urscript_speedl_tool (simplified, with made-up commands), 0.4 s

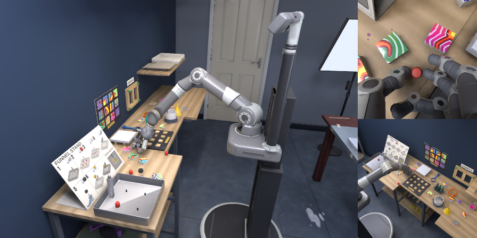R -273 925 1451, -44 88 -16, -35 0 94, 22, tips 0 -25 176, 30 29 178, 0 20 176, -30 -25 119. Base. Camera 951, 0 43 90, 100 -1 0

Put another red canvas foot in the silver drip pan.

speedl(in_tool([0.000, 0.000, 0.000, 0.00, 0.00, 0.00]), a=5)
rq_move(249)
set_thumb([0.000, 0.014, -0.001])
set_index([0.000, 0.000, 0.000])
set_middle([0.000, -0.029, -0.009])
set_ring([0.000, 0.000, 0.000])
set_base([0.000, 0.000, 0.000])
